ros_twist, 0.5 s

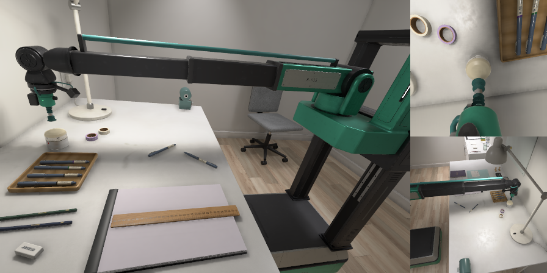R 1135 11 841, 0 0 -100, -4 100 0, 40. Camera 766 670 1146, -22 -86 -45, -98 18 13

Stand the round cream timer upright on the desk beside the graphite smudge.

twist: {linear: {x: 0.000, y: 0.000, z: -0.040}, angular: {x: 0.00, y: 0.00, z: 0.00}}
gripper: {position: 0.000}
